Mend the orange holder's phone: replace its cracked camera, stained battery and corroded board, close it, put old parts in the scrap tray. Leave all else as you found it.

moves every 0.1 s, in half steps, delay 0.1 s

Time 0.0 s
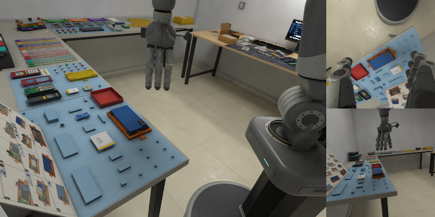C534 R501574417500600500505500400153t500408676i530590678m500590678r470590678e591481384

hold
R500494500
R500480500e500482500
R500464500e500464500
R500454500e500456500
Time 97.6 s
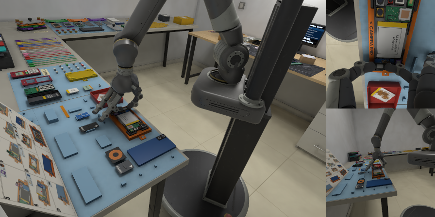C534 R470627429499600499421498438022t500475657i530620661m500520658r470620661e527478447

Rt500500501i500505496m500504502r500505496
Ri500505496m500504503r500505496
Rt500504501i500503497m500498502r500503497
Rt500505500m500497501
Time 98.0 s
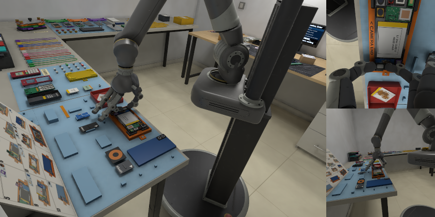C534 R470627429499600499421498438022t500476658i530624658m500521659r470624658e527478447

Rt500505500m500496501
Rt500500499i500502498m500500501
Rt500505497i500501499m500491496r500501499
Rt500511494i500498502m500483491r500498502
Rt500515492i500494505m500477487r500494505
Ri500492506r500492506
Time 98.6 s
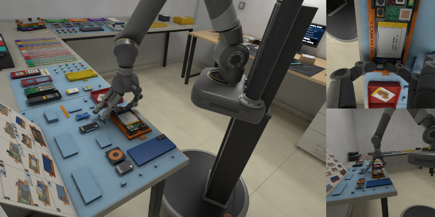C534 R470627429499600499421498438019t500477658i530620661m500520659r470619662e527478447

R500502500496500497500t500516492i500492506m500476487r500492506
Ri500494504r500494505
R500500500496500497500t500516491i500498501r500494504
R500500500496500497500
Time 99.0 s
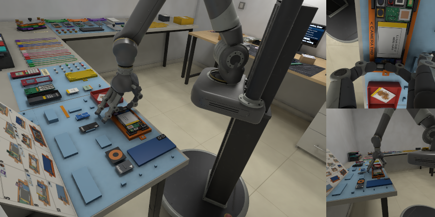C534 R470626429500600497422498438019t500478658i530607671m500520660r470611668e526478448

Ri500502498m500476486r500498501
R500500500
hold
R500498500
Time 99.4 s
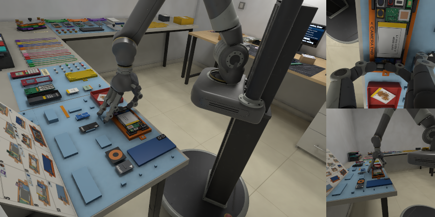C534 R470626429501600496422498438019t500478659i530602674m500520660r470603673e526478449

R500498500
R500498500
hold
R500498500
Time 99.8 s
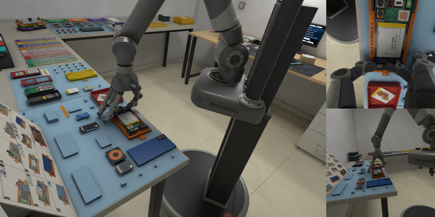C534 R470626429501600496421498438019t500478659i530602674m500520660r470603673e526478449

hold
hold
hold
R500496500502500500500t500514492m500479488
R500490500504500503500t500513492m500481489
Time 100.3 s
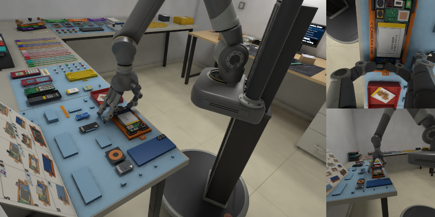C534 R470625429501600496421498438019t500478659i530602674m500520660r470603673e527478449

R500482500503500505500t500512493m500482490
R502478500504500503500t500511494m500483491
R502484500m500484492
R500494498t500510494
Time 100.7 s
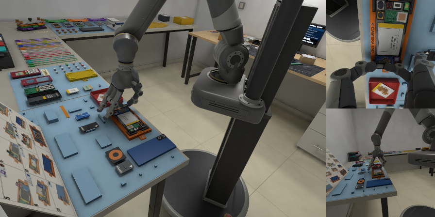C534 R470622429499600498421498438019t500477659i530602674m500520660r470603673e531475447

Rm500485492
hold
hold
R505502491
R513504480
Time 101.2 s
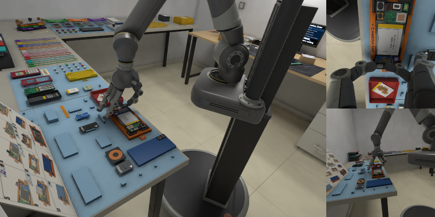C534 R470622429499600499421498438019t500477659i530602674m500520660r470603673e531475447

R523506465
R528506456
R528506460
R520506471
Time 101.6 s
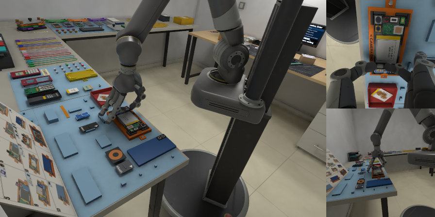C534 R475623421499600499421498438019t500477659i530602674m500520660r470603673e532475443

R510510485
R503514494
R500514500
R500510500
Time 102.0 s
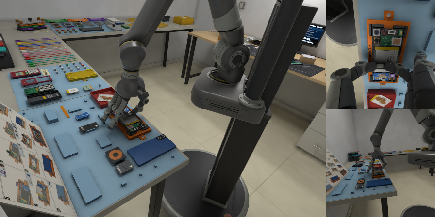C534 R477625417499600499422498438019t500477659i530602674m500520660r470603673e530476442

R500506500
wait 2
R500502500t500505498i500503498m500492497r500503498
R500500500t500501500i500501500m500499500r500501500
R500498500t500498500m500501500
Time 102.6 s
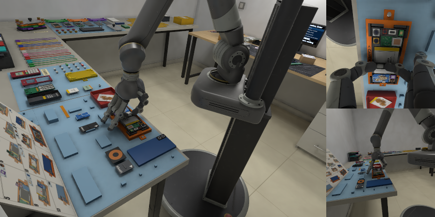C534 R477626417499600499421498438019t500477659i530601675m500520660r470602674e530476442

R500496502t500497500m500503500
R502492502r500501500
R502488500i500510493r500510494
R500484500t500500499i500512492r500512492
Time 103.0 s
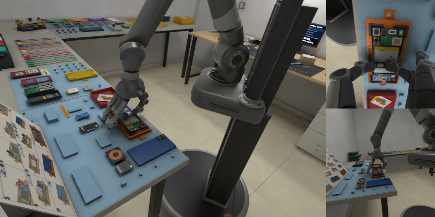C534 R477625418499600499421498438024t500475659i530603674m500522660r470604673e531475442

R500482500i500512492r500516488
R500482500i500512491r500512491
R500484500r500509493
R500490500i500506495r500506495
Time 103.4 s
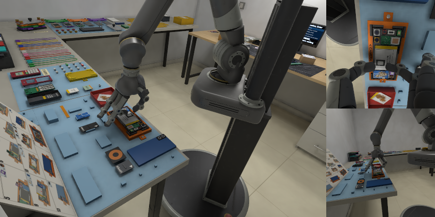C534 R477621418499600499421498438024t500475658i530618663m500522660r470620662e534474443

Ri500505495
Ri500504496
Ri500504496
R498498502t500504500i500504496m500496500r500501499
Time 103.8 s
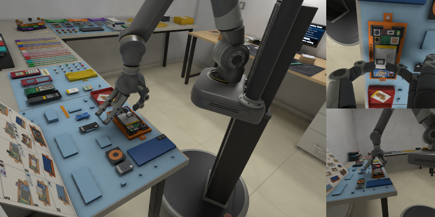C534 R477620418499600499421498438024t500475658i530620661m500522660r470624658e535474443

R486494510t500505500m500495500
R473490520m500495500
R453496536502500498500t500504500m500495500
R439508546t500503500
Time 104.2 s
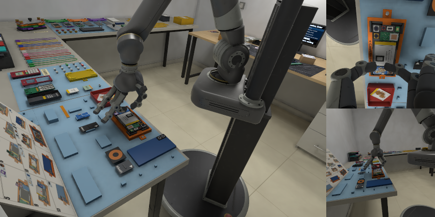C534 R473619421499600499421498438015t500479658i530620661m500518660r470625657e532475445

R452526538502500498500t500503500
R477534521t500500499m500498499r500499501
R493528507t500503498i500502498m500493497r500496503
R498520502t500500499i500505496m500498499r500499500
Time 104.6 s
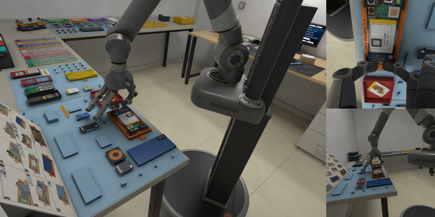C534 R465624428501600500422500438010t500482658i530620661m500514660r470624657e524479446

R500514500t500504499i500503498m500495498r500497502
R500508500t500501501i500505496m500503502r500503498
Ri500504496
Rm500505502
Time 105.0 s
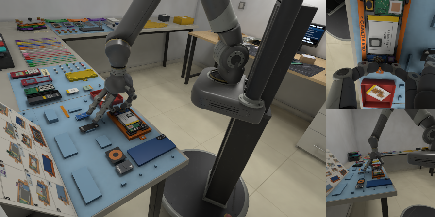C534 R464627428500600500422500438004t500484657i530623659m500511658r470624658e523480446

R500502500m500505502
Ri500504496
Ri500503497
Rt500504500m500496500
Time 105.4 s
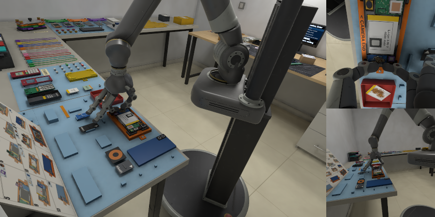C534 R465627428500600500422500438008t500484657i530621660m500515660r470624658e523480446

Rm500495500
Rt500504500i500504496m500495500
Rt500499500m500495500
Rt500501499i500504497m500496498
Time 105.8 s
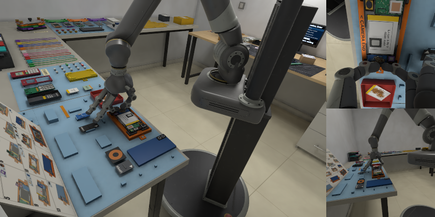C534 R464627428500600500422500438003t500486658i530620661m500512661r470624658e523480446

Rt500504497i500500499m500492495r500496503
R502502500t500507496i500496504m500490493r500492507
R502500500i500492506r500490508
R502496500i500492506m500489494r500492506
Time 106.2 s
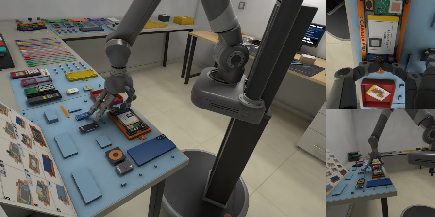C534 R465627428500600500422500438003t500485657i530617663m500511660r470616665e523480446

R500492500i500492506r500494504
R500486500t500507496i500492505r500494504
R500478500i500492505r500494504
R500474500i500492505m500489493r500494504
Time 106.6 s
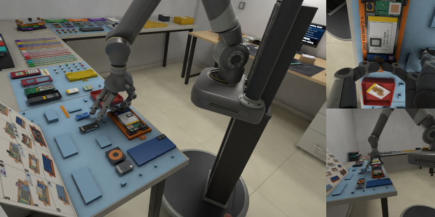C534 R465624428500600500422500438003t500486658i530607670m500511660r470608670e525479446

R500482500i500492505
Ri500493504r500498501
hold
hold
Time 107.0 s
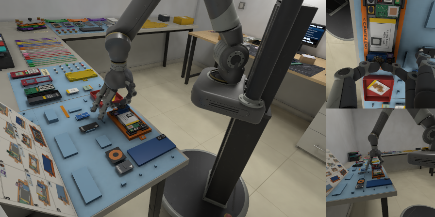C534 R464622428500600500422500438003t500486658i530599675m500511660r470604673e527478446

R495488509i500498501r500498501
R483480522500502500500
R463482545500508500500
R448490565500514500500r500498501
R441496574500514500500
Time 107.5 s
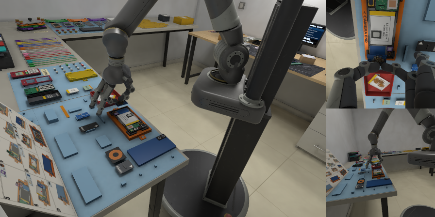C534 R459618435500600500419500441003t500486658i530597676m500511660r470602673e525478450

R439500576500514500500
R441508574500514500500r500498501
R444516571500514500500
R460528551500510500500
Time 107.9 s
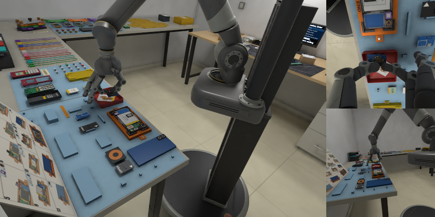C534 R446619452501600500413500450003t500486658i530597676m500511660r470600674e517484456

R480538525
R493536509
R498526502
R500518500
